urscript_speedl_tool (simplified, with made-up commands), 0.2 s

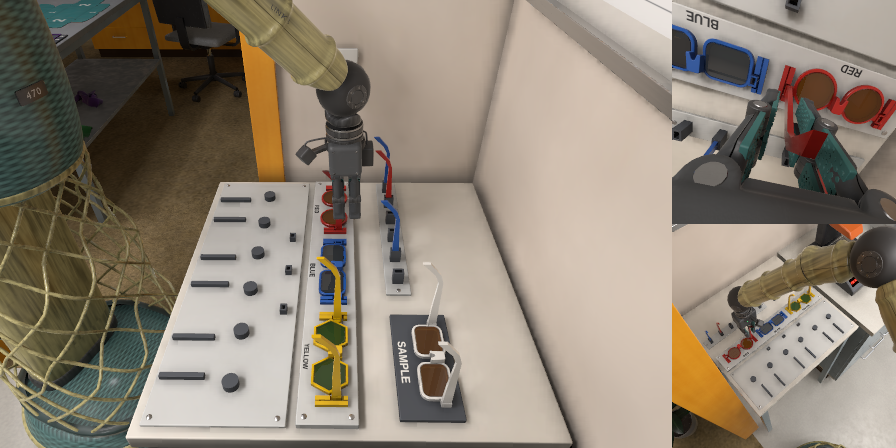R 19 524 690, 4 100 -1, 1 1 100, 22. Base. Camera 592, 0 64 77, 100 0 0

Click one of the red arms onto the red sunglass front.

speedl(in_tool([0.000, 0.000, 0.000, 0.00, 0.00, 0.00]), a=5)
rq_move(193)
set_base([0.000, 0.000, 0.00])
